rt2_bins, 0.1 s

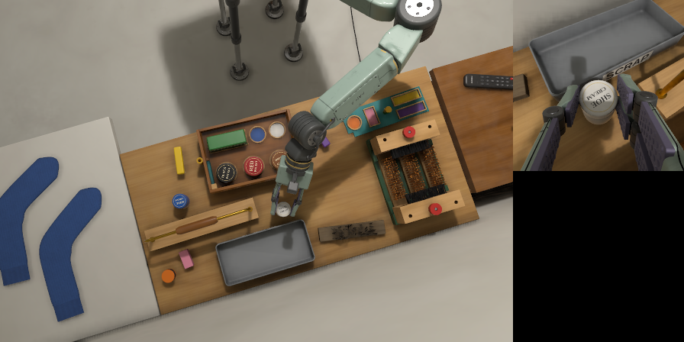R 831 -236 879, 62 -41 -67, -55 -83 0, 40. Base. Camera 817 -311 1923, -10 4 -99, 34 94 0

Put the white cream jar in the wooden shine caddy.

0 117 131 138 128 128 119 188 128 128 128
